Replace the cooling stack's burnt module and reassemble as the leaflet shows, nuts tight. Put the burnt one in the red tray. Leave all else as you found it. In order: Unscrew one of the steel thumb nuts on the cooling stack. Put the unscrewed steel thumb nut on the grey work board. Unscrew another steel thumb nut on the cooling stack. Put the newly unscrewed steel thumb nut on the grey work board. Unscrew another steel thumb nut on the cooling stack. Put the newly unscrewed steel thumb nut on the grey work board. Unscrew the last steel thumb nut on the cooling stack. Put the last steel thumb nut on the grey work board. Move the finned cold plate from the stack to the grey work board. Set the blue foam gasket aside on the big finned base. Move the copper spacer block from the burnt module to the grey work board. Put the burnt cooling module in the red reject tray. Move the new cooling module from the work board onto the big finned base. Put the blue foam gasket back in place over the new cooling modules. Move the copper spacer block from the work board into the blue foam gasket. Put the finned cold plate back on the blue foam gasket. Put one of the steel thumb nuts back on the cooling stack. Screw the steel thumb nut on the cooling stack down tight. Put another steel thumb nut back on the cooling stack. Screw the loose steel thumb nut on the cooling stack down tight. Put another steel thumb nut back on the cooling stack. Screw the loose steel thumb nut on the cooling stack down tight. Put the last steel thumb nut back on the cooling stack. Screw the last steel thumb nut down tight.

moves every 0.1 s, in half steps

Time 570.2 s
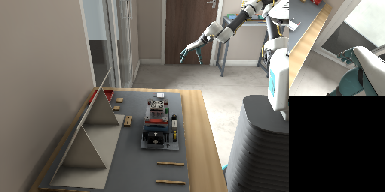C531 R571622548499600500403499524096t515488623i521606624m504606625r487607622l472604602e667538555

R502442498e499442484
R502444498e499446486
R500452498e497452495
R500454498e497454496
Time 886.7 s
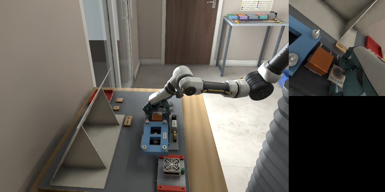C531 R513645441500600500400500509030t516515607i516578608m506544574r490540566l479539559e617607439

hold
R502496498
hold
hold
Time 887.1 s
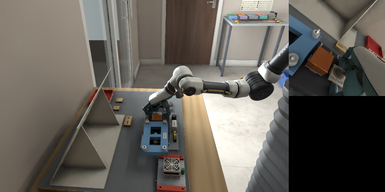C531 R513645441500600500400500509030t516516607i516578608m506544574r490540566l479539559e617607439

hold
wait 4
R502496498
hold
hold
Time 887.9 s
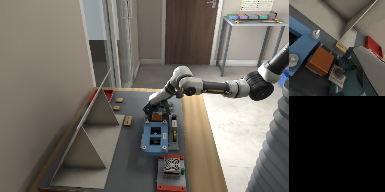C531 R513645441500600500400500509030t516516607i516578608m506544574r490540566l479539559e617607439

R502496500t501505499i501495500
hold
Ri501495500
Rt500504500i500495500
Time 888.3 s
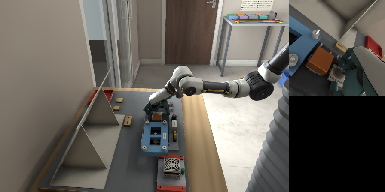C531 R513645441500600500400500509023t516520606i517573608m506544574r490540566l479539559e617607439

Rt500503500
Ri499500500
Rt500499500i500498499r500500499
Rt500502499i501496498m500500497r500501498l500501498
Rt500504499i501493498r500500497l501500497
Rt500505499m500500497r500500497l501501497
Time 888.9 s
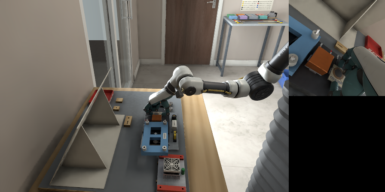C531 R513645441500600500400500509022t516521606i517571607m506544572r490540564l479539558e617607439

R502496498t501506498i501493498m500500497r500500497l501501497
Rm500500497r500500497
Rm500500497r500500497l500500498
Rt500506498m500500497r500500497l500500498
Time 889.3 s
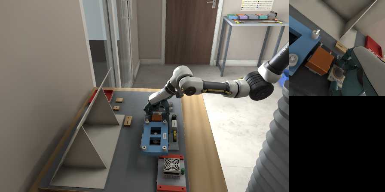C531 R513645441500600500400500509021t517521607i517571607m506544569r490540561l479540555e617607439

hold
Rm500500497r500501497l500501498
R502500498
Rt499506498m500500497l500501498
R502502498
R502500498m500501498r499501499l500501499
